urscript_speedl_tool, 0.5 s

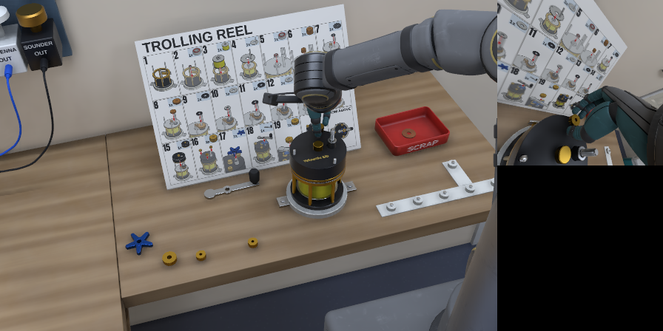R 93 695 798, 0 100 0, 31 0 95, 21, tips 11 20 104, 20 53 105, 5 55 105. Base. Camera 1658, -4 70 71, 100 6 0

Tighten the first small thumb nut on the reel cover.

speedl(in_tool([0.002, -0.002, 0.001, 0.00, -0.01, -1.95]), a=5)
rq_move(186)
set_thumb([0.002, 0.002, 0.000])
set_index([0.000, 0.004, 0.000])
set_middle([0.000, 0.002, 0.000])
set_base([0.000, 0.000, 0.000])
